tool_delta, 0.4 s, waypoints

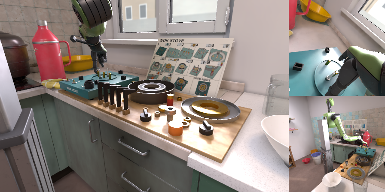R -248 171 913, 0 100 7, 9 -7 99, 72, tips 15 -12 123, 15 105 124, 7 44 74, -10 40 66. Base. Camera 1097, -1 35 94, 100 2 0

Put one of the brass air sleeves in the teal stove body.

R491497478502503513477t500518501i500485502m500500500r500500499 B500500500
